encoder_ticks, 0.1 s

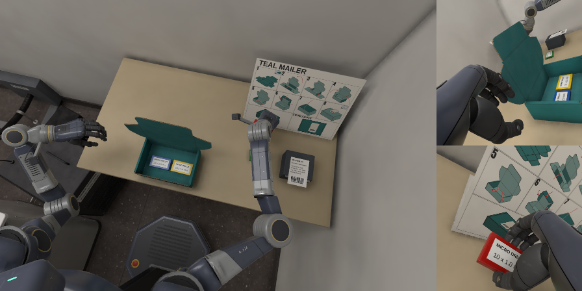R joints 42 76 -79 58 50 -59 39, 690 -346 952, 3 0 -100, 95 -31 3, 47, tips 15 12 124, 21 74 125, 4 75 126, -13 75 122, -28 71 109. L joints 45 34 -11 95 83 -108 -45, 450 242 1042, 12 -51 -85, -51 71 -49, 35, tips 15 -21 124, 21 -72 125, 4 -72 125, -13 -73 122, -27 -75 109. Torso joints 603. Base. Camera 263 -257 1883, 31 7 -95, 23 -97 0
2523,2911,1145,2705,2613,1376,2486,47,15,12,124,21,74,125,4,75,126,-13,75,122,-28,71,109,2563,2431,1924,3123,2987,821,1531,35,15,-21,124,21,-72,125,4,-72,125,-13,-73,122,-27,-75,109,603,0,0,2048

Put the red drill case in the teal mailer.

2601,2893,1135,2834,2586,1337,2514,33,15,28,122,21,66,124,4,72,124,-12,73,122,-28,71,109,2563,2430,1925,3127,2988,820,1532,36,15,-22,124,21,-72,125,4,-71,124,-13,-72,122,-27,-74,109,603,0,0,2048
